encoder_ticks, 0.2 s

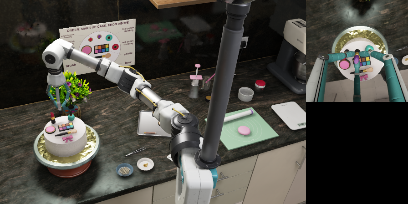R joints 85 61 -58 54 -110 110 10, 573 -565 1241, 0 0 -100, -93 37 0, 13, tips 0 -13 199, 10 7 199, -12 7 199. Torso joints 537. Base. Camera 244 844 2395, -7 -78 -62, -100 5 5
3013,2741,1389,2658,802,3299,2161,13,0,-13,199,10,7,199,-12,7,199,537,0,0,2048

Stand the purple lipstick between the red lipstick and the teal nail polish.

2987,2748,1389,2668,811,3277,2167,0,0,-9,198,4,3,197,-8,5,198,537,0,0,2048
